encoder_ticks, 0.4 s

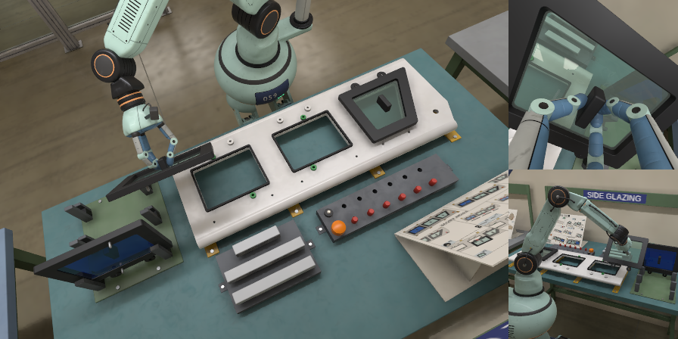R joints 70 19 105 73 57 -23, 345 -443 221, 77 -2 -64, -2 -100 0, 9, tips 0 -17 145, 4 9 141, -6 8 142. Torso joints 232. Base. Camera 809 -329 866, -46 11 -88, 43 90 -11
2846,2262,3241,2878,2701,1788,9,0,-17,145,4,9,141,-6,8,142,232,0,0,2048

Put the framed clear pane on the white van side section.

2725,2176,3277,2626,2595,2059,28,0,16,123,-22,-13,114,23,-13,113,232,0,0,2048
